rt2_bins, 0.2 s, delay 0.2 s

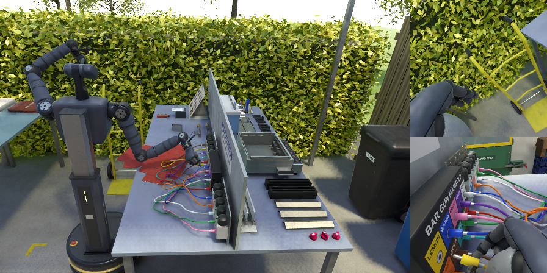R -37 -724 112, -14 -65 -75, -98 20 1, 1, tips 15 36 124, 16 58 125, 6 45 63, -10 43 56, -22 41 51. L 531 143 589, 0 0 -100, -100 0 0, 96, tips 15 12 123, 21 -106 124, 4 -106 125, -13 -107 122, -28 -104 102. Base. Camera -1543 -631 1081, 89 -7 -45, -6 -100 4

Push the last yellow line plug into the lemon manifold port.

0 128 126 131 137 128 145 254 128 128 128 128 128 128 128 128 128 128 128 128 128 128 128 128 128 128 128 128 128 0 128 128 128 128 128 128 128 128 128 128 128 128 128 128 128 128 128 128
